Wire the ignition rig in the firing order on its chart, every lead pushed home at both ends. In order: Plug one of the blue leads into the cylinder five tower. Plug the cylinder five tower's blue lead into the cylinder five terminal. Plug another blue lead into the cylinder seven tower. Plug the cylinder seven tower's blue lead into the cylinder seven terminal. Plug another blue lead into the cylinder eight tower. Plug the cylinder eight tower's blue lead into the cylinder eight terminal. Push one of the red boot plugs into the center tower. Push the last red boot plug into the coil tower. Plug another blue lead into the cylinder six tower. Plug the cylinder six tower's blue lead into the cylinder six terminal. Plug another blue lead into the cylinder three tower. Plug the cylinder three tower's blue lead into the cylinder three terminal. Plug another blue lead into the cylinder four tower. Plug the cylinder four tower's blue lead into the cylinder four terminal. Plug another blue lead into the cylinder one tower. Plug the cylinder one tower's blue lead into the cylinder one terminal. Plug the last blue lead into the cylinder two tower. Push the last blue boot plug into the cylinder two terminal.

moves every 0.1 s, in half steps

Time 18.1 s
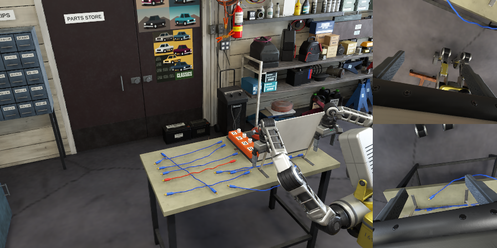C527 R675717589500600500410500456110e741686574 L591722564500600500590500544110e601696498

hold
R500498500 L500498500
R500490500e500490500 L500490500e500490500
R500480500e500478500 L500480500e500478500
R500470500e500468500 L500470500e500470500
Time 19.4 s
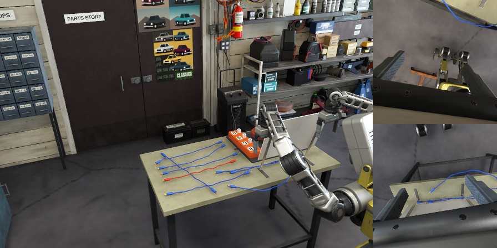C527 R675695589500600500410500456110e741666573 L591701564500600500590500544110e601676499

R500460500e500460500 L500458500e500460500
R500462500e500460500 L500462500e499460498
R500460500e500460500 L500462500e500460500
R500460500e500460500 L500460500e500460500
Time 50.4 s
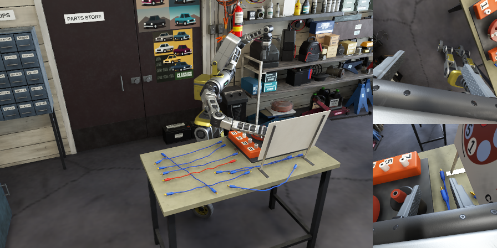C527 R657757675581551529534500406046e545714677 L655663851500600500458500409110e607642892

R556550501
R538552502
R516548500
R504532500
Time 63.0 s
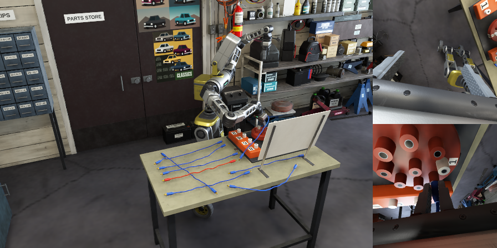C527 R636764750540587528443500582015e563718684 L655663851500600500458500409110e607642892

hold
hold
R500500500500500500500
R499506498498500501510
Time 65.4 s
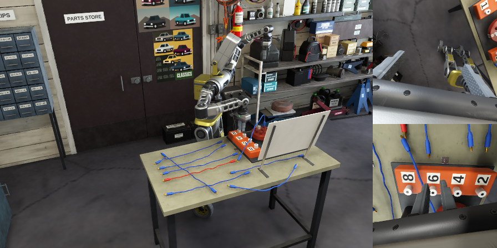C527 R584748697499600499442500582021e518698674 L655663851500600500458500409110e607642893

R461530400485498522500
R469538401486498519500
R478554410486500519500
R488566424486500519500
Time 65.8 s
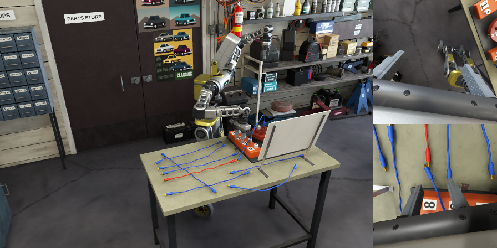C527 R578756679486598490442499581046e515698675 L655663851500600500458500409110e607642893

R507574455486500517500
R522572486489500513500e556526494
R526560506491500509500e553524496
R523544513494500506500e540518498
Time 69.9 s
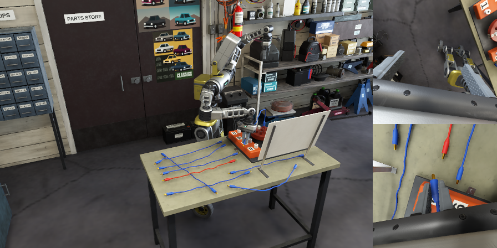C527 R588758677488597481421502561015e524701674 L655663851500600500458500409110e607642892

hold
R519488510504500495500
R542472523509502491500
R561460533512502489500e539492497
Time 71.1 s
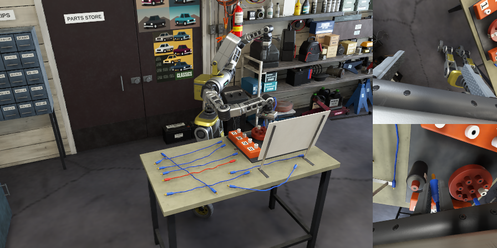C527 R633743699516598513425504566015e553702677 L655663851500600500458500409110e607642892

R601502543519502480500e561508524
R601502543518504483500
R600502541518504483500
R598506546520504482500
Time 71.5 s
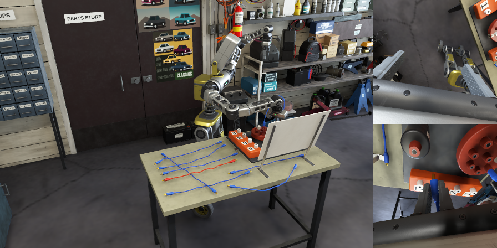C527 R655743708528592526427503569015e568704683 L655663851500600500458500409110e607642892

R594512551520504482500
R586518560518502483500
R574524569518502483500
R556532572516502484500
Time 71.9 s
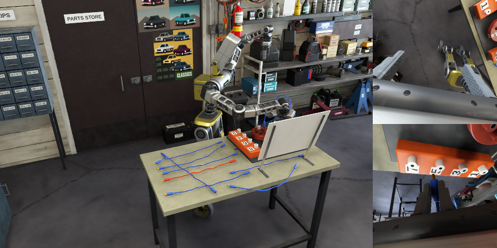C527 R673747722539584538429501570015e579709692 L655663851500600500458500409110e607642892

R539538567516502487500
R525542550510502492500e511522519
R516542533e509514516
R507536517
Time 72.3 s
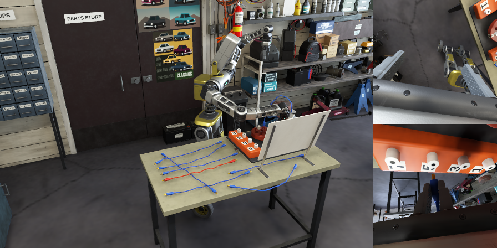C527 R678756732543580542430501571015e582715697 L655663851500600500458500409110e607642892

R501530506
R500516500
R497506499
hold
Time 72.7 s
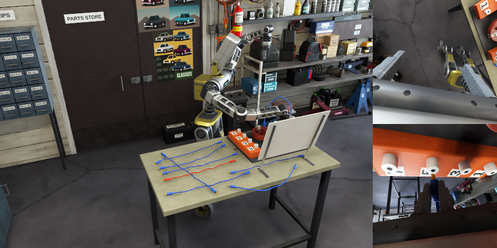C527 R678759732543580542430501571015e583717698 L655663851500600500458500409110e607642892

hold
hold
R500504500
R500510500502500499500
R500512500
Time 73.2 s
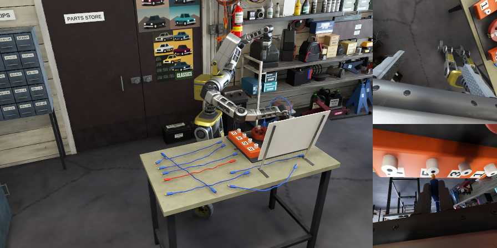C527 R678759732543580542430501571015e582717698 L655663851500600500458500409110e607642892

R500514500
R498526501499500503500
R497538499
R496544497497502504500
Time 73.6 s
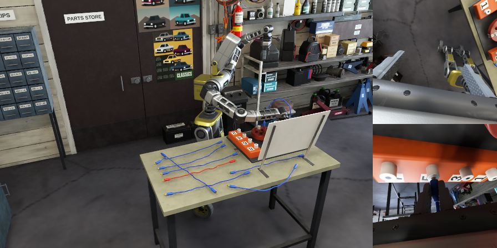C527 R677764732543579543429500571015e582719699 L655663851500600500458500409110e607642892

R495542496497502506500
R495536496
R495534496
R497516499497500504500
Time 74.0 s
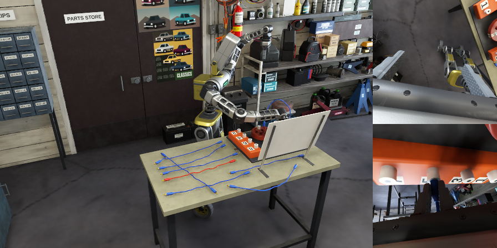C527 R677765732544579543430500571015e582720700 L654663851500600500458500409110e607642893

R500498500500498500500
R500494500
hold
R500494500499500498500
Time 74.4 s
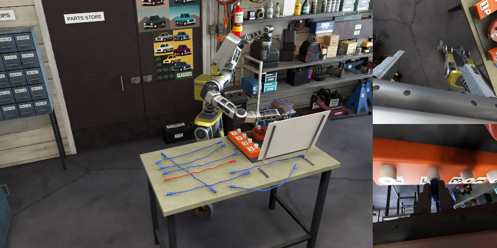C527 R677765732543579543429500571015e582720699 L655663851500600500458500409110e607642892

hold
hold
R499500498500500500500
R499508498501502502510
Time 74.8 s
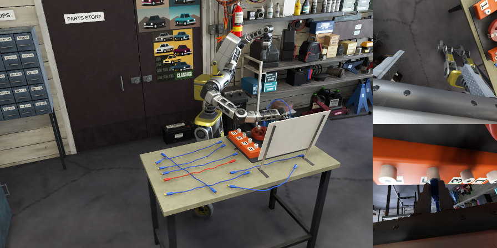C527 R677765732543579543429500571015e582720699 L655663851500600500458500409110e607642892

R499508498501502502506
R499508498
hold
R497498499
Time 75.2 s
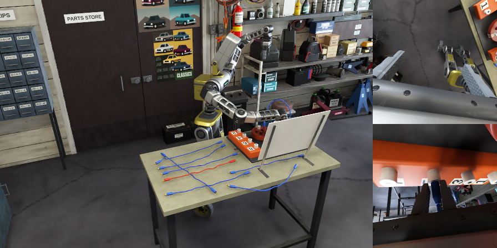C527 R677766732543580543430500571021e582720700 L655663851500600500458500409110e607642892

R491480491499500498500
R481460478
R474450462
R469450448
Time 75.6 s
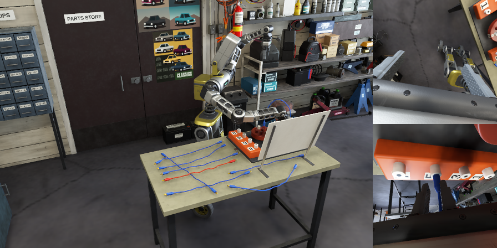C527 R673757726544579542430501571021e578718695 L655663851500600500458500409110e607642892

R466454434500498500500e465476462
R460460424e460476460
R444472428e445486457
R429482436e429496457
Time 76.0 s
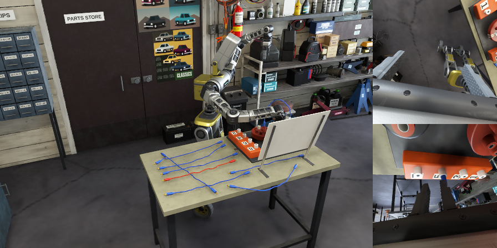C527 R662750711544579542429501571021e569714686 L655663851500600500458500409110e607642892

R417492448e418498458
R414496456503504501500e413496461
R424500466510514506500
R438498475516522512500
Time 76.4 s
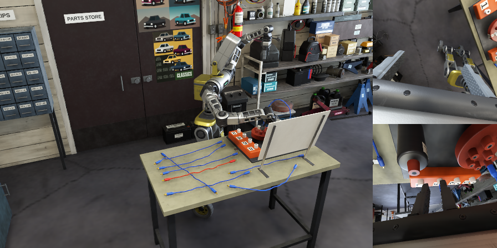C527 R645749702545578543435496576021e551713678 L655663851500600500458500409110e607642892

R447498479518526513500
R451500481518528513525
R453500480518528513500
R453500480518526513500
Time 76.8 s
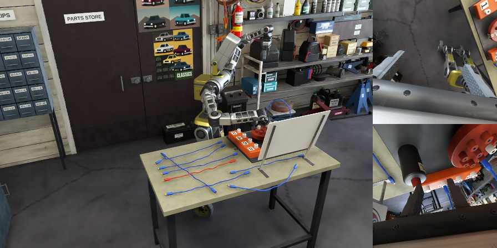C527 R635749697547577544453479586046e539712675 L655663851500600500458500409110e607642892

R452500483518526513500
R451498486518528513500
R450500496519528514500
R453500505518524513500
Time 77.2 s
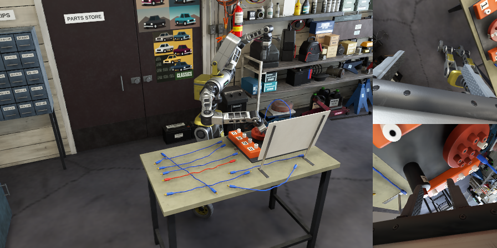C527 R624748696548575545474463589046e527709674 L655663851500600500458500409110e607642892

R471502523514518508500
R489502534510512506500
R497504524
hold
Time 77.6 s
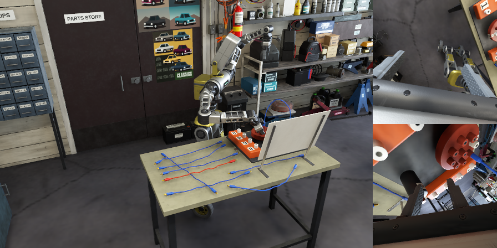C527 R621749701549574546482457589046e522707675 L655663851500600500458500409110e607642892

R500500500500500500500
hold
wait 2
R501500502
R499502507503500501500
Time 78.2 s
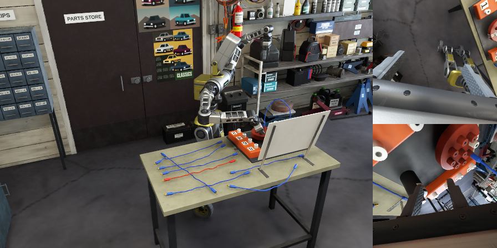C527 R621749701549574546482457589046e522707675 L655663851500600500458500409110e607642892

R499504514506502503500
R500504521509502504500
R500504525512504505500e504514503
R499506532514504508500e505522504
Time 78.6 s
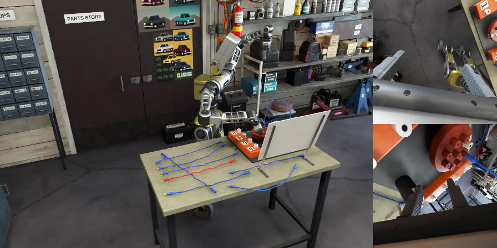C527 R621750705548572550485451586046e523709675 L655663851500600500458500409110e607642892

R496508539516504509500e507524505
R494506544519506510500e504530507
R494506547523508513500e502532508
R492506548526508513500e503534510
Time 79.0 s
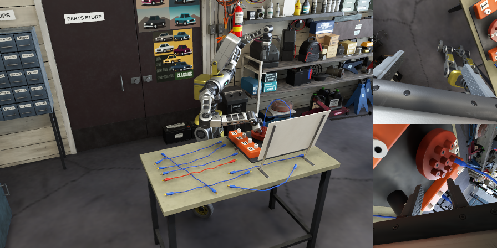C527 R620751715544568559495436577046e524715676 L655663851500600500458500409110e607642892

R488504550529510516500e498538513
R486504549530512518500e493546517
R483504548531514519500e490546519
R481502545532516521500e485546522
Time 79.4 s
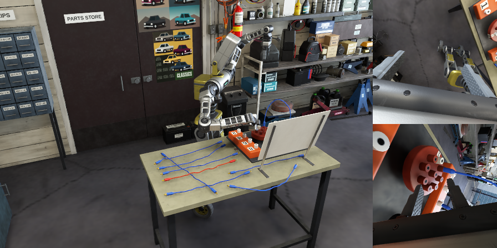C527 R617752726542559569511421560046e523724680 L655663851500600500458500409110e607642892

R478500539533518523500e480548527
R474502535536518524500e474550532
R472502529537520525500e467548536
R469500522536522528500e462544539
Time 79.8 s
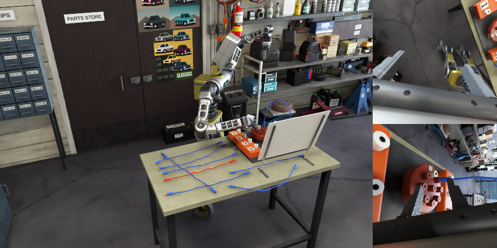C527 R611752733543547577534412534046e517734686 L655663851500600500458500409110e607642892

R467502514535524531500e457542542
R463504507535526531500e452538545
R461506499533528532500e446530548
R458508494533528535500e443524550
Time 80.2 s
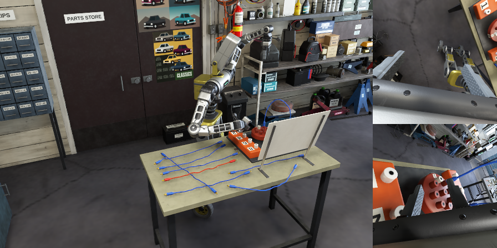C527 R603753733549537579558419502046e506742696 L655663851500600500458500409110e607642892

R453510489531530536500e440516553
R450514484530530534500e437510555
R446514481528530535500e438502552
R445514478525530537500e439494552
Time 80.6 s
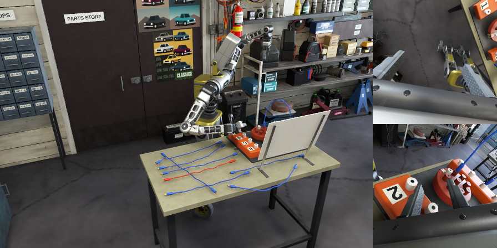C527 R591756730557534574574440471046e493745708 L655663851500600500458500409110e607642892

R442514477522530536500e442488552
R440516478521528534500e443482550
R441516480520528532500e447476545
R443512479517526532500e452472542
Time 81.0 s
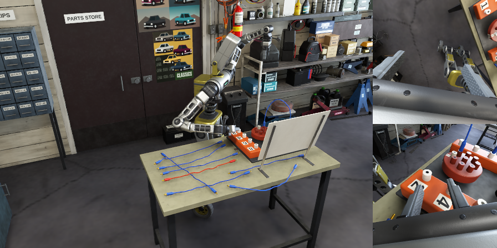C527 R579759725564539566577466446046e480741719 L655663851500600500458500409110e607642892

R444510481515524531500e458470539
R446508484512522530500e461470537
R449508487510520526500
R455506488508518523500
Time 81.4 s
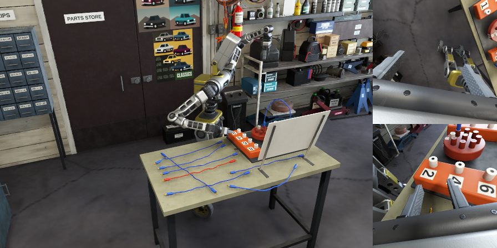C527 R567761721565547560572487432046e472734727 L655663851500600500458500409110e607641892

R460504490507516521500
R466502491507514517500
R473502492505510513500
R481502494503508510500
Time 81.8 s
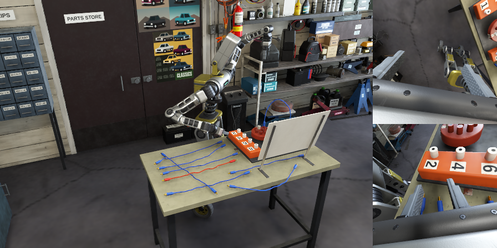C527 R560761719565553555566498425046e467729732 L655663851500600500458500409110e607642893

R489500497501504506500
R495500498
hold
hold
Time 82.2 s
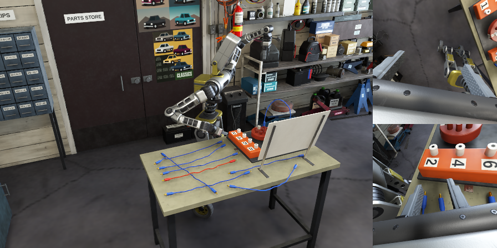C527 R559761719564554555565500424046e466728733 L655663851500600500458500409110e607642892

R500504500
R500518500496504497500e505518522
R500534500494506497500e512538543
R501546502e524554544
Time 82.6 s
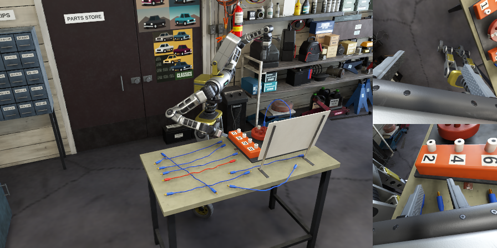C527 R559766719567554552563497422046e467732737 L655663851500600500458500409110e607642892

R501552502500500500500e535556531
R500550500504496503500e534550520
R500542500505496504500e523530504
R500524500e510512497
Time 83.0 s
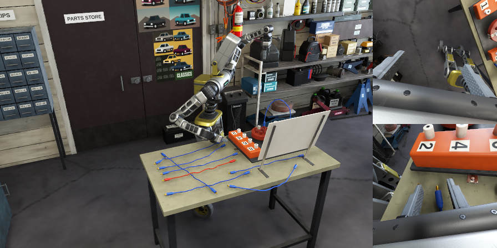C527 R559776719565553554565500424046e474742742 L655663851500600500458500409110e607642892

R500508500501500502500
R500500500
hold
R500502500500500500479
R499520498502500499500
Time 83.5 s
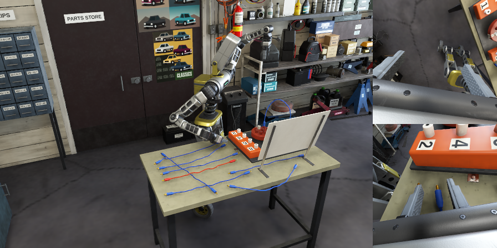C527 R559776719564554554564500424037e474742742 L655663851500600500458500409110e607642892

R499538498503498496500
R500540500
R500534500502500499500
R500528500
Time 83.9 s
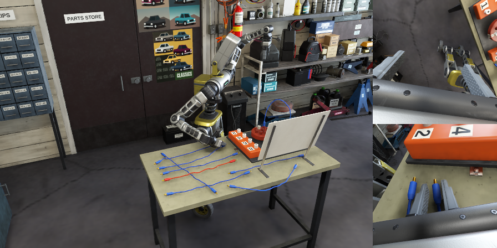C527 R559784719565552556565500424025e476744742 L655663851500600500458500409110e607642892

R498522501
hold
hold
R499500498500500500475
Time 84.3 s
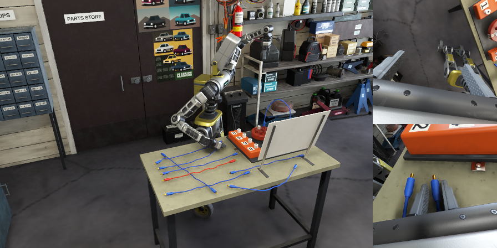C527 R559787719565551556565500424025e477745742 L655663851500600500458500409110e607642892

hold
hold
hold
R503496501499500498500
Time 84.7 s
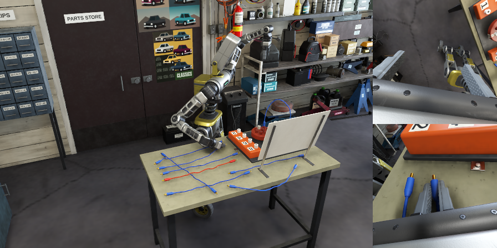C527 R559787719565551556565500424014e477745742 L655663851500600500458500409110e607642892

R505476502496496497500
R506456503491490496500
R507450505485482490500
R508454507481476486500
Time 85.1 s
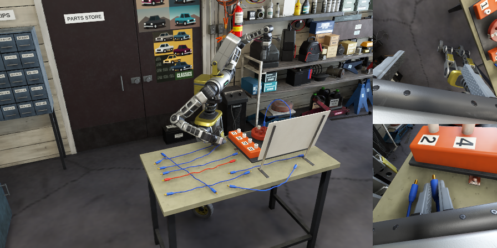C527 R560780720563553557570493429014e475744740 L655663851500600500458500409110e607642892

R509456504478474485500
R506460503479476486500
R504476503488486491500
R503492501495494496500
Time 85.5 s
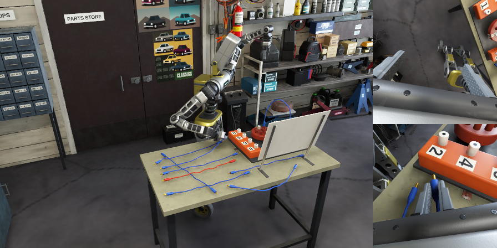C527 R561772721559555559579477443014e475743736 L655663851500600500458500409110e607642892

hold
hold
hold
hold
R500498500499500498500
